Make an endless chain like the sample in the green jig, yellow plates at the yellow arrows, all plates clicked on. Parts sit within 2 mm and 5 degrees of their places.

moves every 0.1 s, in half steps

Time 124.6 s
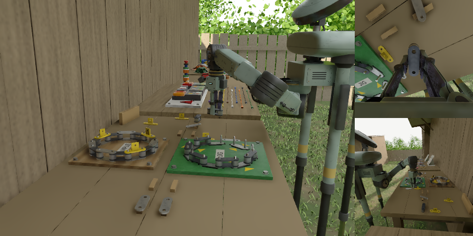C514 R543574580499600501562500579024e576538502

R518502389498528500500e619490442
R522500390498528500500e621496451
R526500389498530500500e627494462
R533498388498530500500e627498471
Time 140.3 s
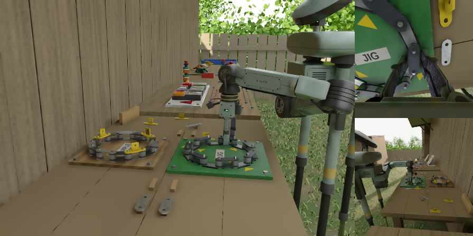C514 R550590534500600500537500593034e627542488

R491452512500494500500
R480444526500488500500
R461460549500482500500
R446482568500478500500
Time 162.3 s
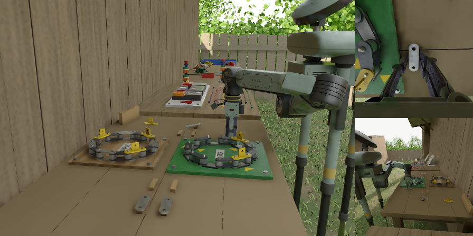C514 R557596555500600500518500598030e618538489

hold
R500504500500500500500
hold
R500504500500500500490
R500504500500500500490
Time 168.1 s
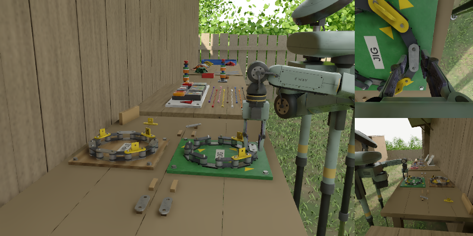C514 R567586504500600500599500484034e656540494

R492458508500490500500
R476446527500484500500
R458448550500478500500e446462496
R439466571500474500500e421474487
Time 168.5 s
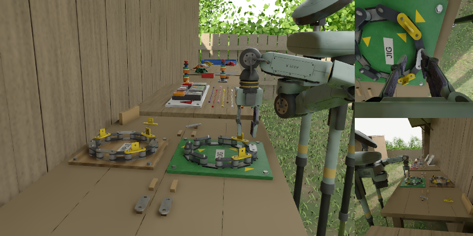C514 R560575512500600499600500498034e649533495

R429486583502472500500e400496478
R426498586502472500500e397492486
R426500586500472500500e389494492
R426500586500472500500e386500498
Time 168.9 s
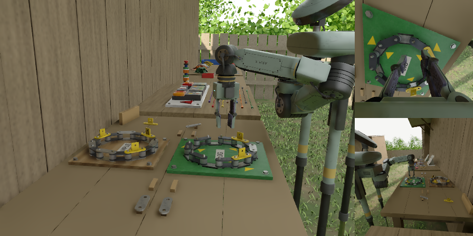C514 R544574531501600500598499520034e626531492

R426502586502472502500e384504505
R425502588500470502500e393486520
R425500588500470502500e392488527
R426500586502472500500e390498533
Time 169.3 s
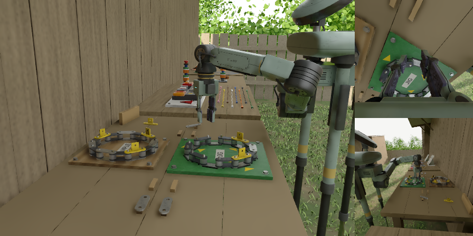C514 R527574550500600500591500541034e601529495

R424500586502472500500e394496542
R426500586500472502500e396506547
R425500588500472502500e400504554
R423502588500472502500e412492565
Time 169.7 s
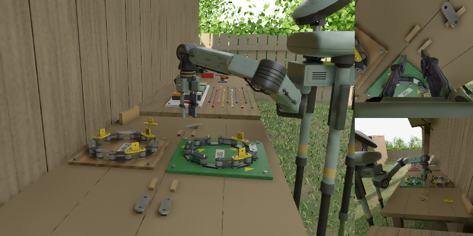C514 R511574569501600500581499559034e577529506

R424502586500472502500e419492570
R423500588502470502500e412516573
R423500588502470502500e417518578
R424502584500472502500
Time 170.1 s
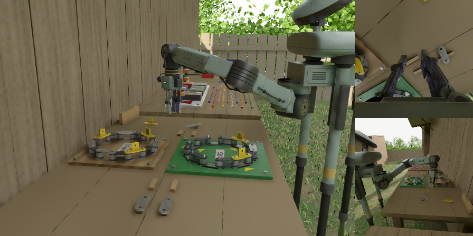C514 R495574589501600500566499575034e558530523

R423500588500472502500
R424500586499472504500
R422502587501472504500
R425510582502472502500
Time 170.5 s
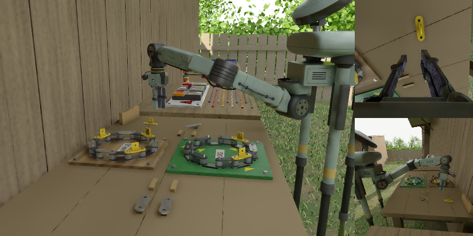C514 R478574608501600500549499587034e545531546

R430518577500472502500
R449536554500476502500
R469550528499482504500
R484546507499490504500
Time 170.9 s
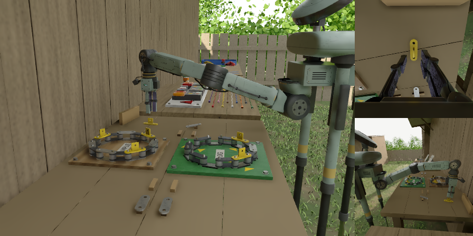C514 R469582619500600499534500594034e539536563

R496530501
R500518498502500500500
R498510498
hold
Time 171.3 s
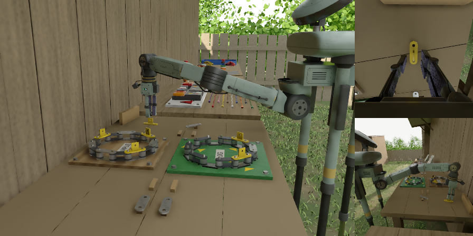C514 R469586619500600500533500594034e538538562

hold
R500500498
hold
R500502500500500500484
R502514498
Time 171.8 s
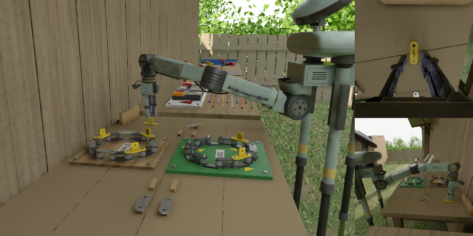C514 R469586618500600500533500594033e538538562

R505528497
R502532498
R502532500
R502522500
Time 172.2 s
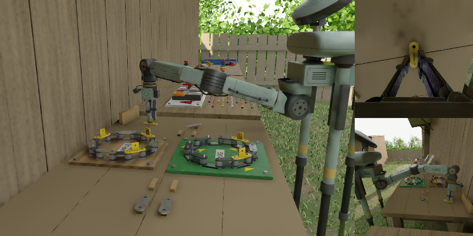C514 R469592618500600500533500594018e538541560

R500512500
hold
hold
R500498500500500500482
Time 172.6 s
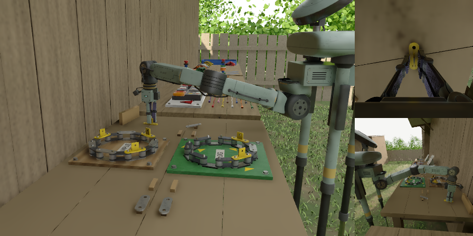C514 R469594618500600500533500594018e537541559

hold
R500500500
hold
hold
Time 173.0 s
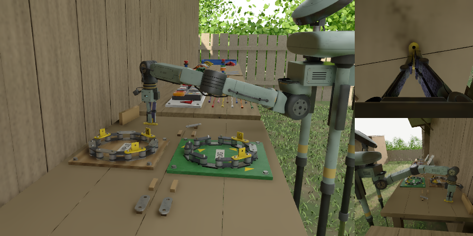C514 R469594618500600500533500594004e537541559

hold
hold
hold
hold
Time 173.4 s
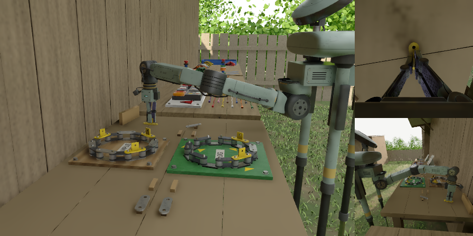C514 R469594618500600500533500594003e537541559

hold
R500478500500496500500
R503454497500490500500
R511426480500480500500
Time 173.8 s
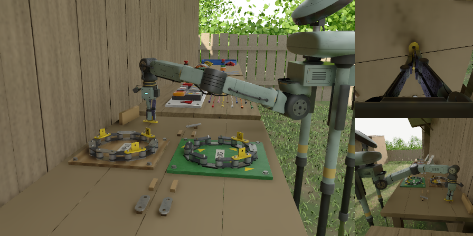C514 R469589618500600500530500595003e538539560

R522416458500470500500
R534428430500464500500
R545452407498462500500
R552474395500460498500
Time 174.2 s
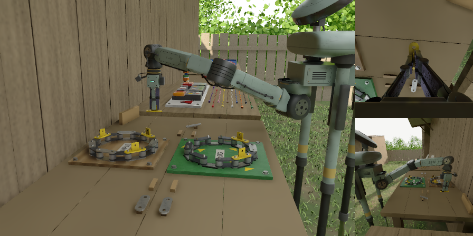C514 R476574604499600500505500600003e545529547

R554490393500460498500e551492397
R555498391500460498500e551508399
R555502391500462498500e560504405
R555502391500462498500e570496413
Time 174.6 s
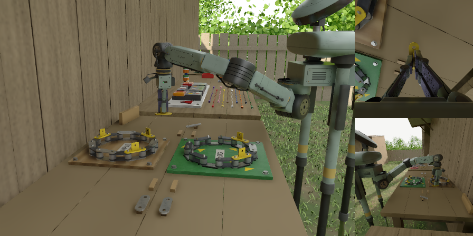C514 R488573580499600500475500597003e558528524

R555500391500460498500
R555500391500460498500
R555502391498462498500e571520429
R555500389498462498500e570528433
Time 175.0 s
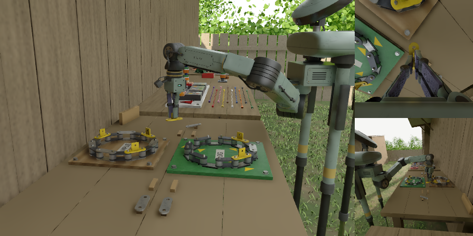C514 R501573557499600500448500585003e575529508

R553502389500460498500
R555502391500460498500
R554502393500462498500
R544510411500468500500
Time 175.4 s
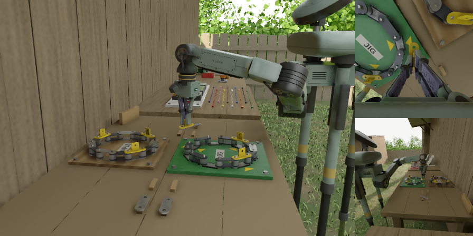C514 R512573533500600500425499566003e593531497

R531518435498474500500
R516522463
R506522489500496498500
R500518500
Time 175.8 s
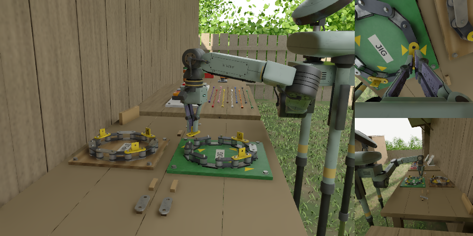C514 R517577524500600500418500557003e601532494

R500512500
hold
hold
hold
R500504500
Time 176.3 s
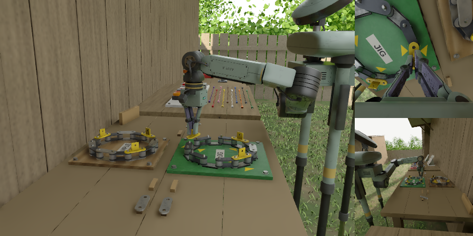C514 R517579524500600500418500557003e601533494

R500510502
R500514502
R500512500
R500512498
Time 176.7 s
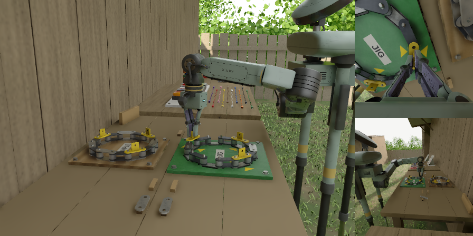C514 R517581524500600500418500557003e600534493

R500510500
R500508500
R500508500
R500512500
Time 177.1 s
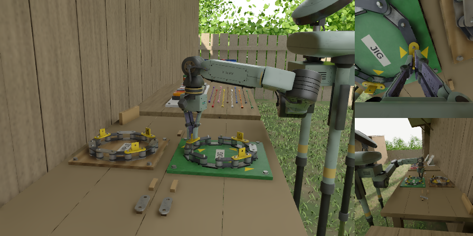C514 R517583524500600500418500557003e601535493

R500516500
R500520500500500500500
R500524500
R500524500
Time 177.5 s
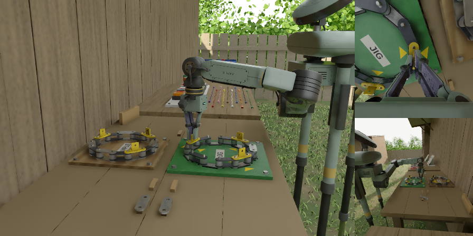C514 R517584524499600500418499557003e601535493

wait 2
R500512500
R500504500500500500516
R500500500
hold
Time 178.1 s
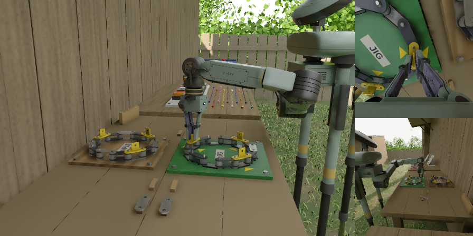C514 R517584524500600500418500557013e601535493

hold
R500500500
hold
hold
hold
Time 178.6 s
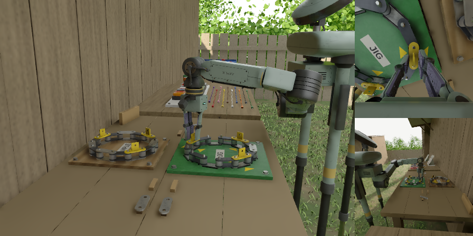C514 R517584524500600500418499557022e601535493

R500480500500504500512
R500462502500514500500
R501458513500534500500
R501468525498552498500
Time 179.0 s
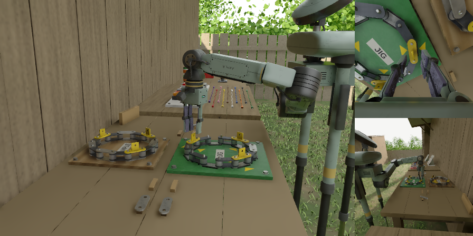C514 R517577526500600500429499571034e600533493

R499478534498562498500
R499486543500564500500
R501494543500564498500
R500498545501562496500
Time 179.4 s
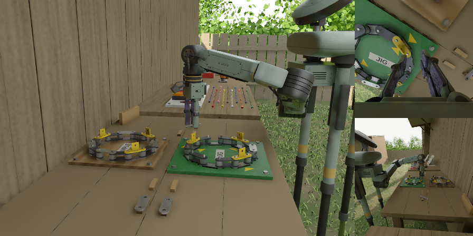C514 R517574535501600500470501595034e595534495

R500500545501562496500e466520505
R500500545501564496500
R501500543501562496500e475498513
R500500545501562496500e478482518
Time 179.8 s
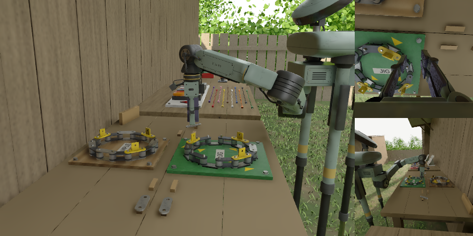C514 R517574545503600499518500598034e588537497

R500500545501562494500e474492515
R501500543503562495500
R500502545503564495500
R500500545503562495500e478488518
